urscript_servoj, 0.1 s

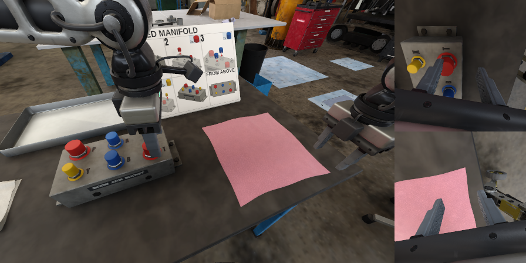R joints 95 79 -90 122 -87 94 -63, 348 -330 76, 0 0 -100, -96 -28 0, 55. L joints 116 33 -98 119 -68 85 2, 336 86 143, 0 1 -100, -99 -14 0, 55. Torso joints 386. Base. Head 0 45. Camera 121 0 382, 71 0 -71, 0 -100 0
servoj([1.6552, 1.3818, -1.5717, 2.1335, -1.5150, 1.6343, -1.1045]) # right
rq_move(128) # right
servoj([2.0180, 0.5797, -1.7160, 2.0809, -1.1950, 1.4908, 0.0273]) # left
rq_move(128) # left
set_torso([0.386])
set_base([0.000, 0.000, 0.0000])
set_head([-0.0003, 0.7836])

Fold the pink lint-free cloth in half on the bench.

servoj([1.6249, 1.4300, -1.5853, 2.1281, -1.5426, 1.6006, -1.1969]) # right
servoj([2.0129, 0.4202, -1.6884, 2.0452, -1.1808, 1.4482, 0.1824]) # left
set_base([0.000, 0.000, -0.0003])
